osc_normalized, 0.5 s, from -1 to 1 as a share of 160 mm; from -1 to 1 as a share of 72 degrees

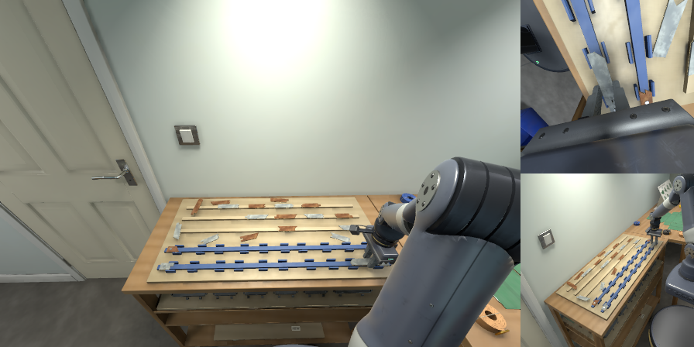R 417 -176 44, 0 -1 -100, 99 11 0, 22. Base. Camera 28 162 674, 80 8 -59, 10 -99 0

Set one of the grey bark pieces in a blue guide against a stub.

[0.004, -0.011, -0.041, 0.000, 0.000, 0.000, 0.72, 0.000, 0.000, 0.000]
